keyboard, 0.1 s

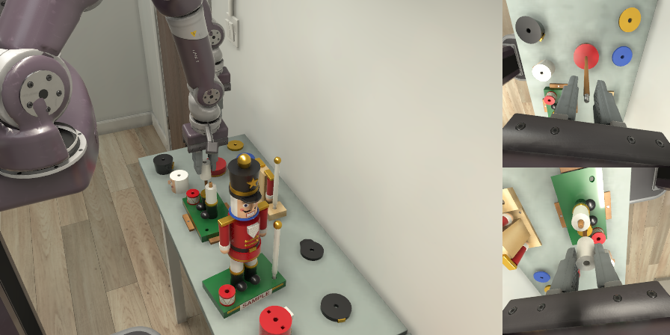R -104 626 862, -6 99 13, -91 -1 -42, 26. L -98 587 1051, 0 100 1, 96 0 28, 26. Base. Camera 780, 1 59 81, 100 -1 0

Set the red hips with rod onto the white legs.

R> f13 w1 x5 L> d1 f6
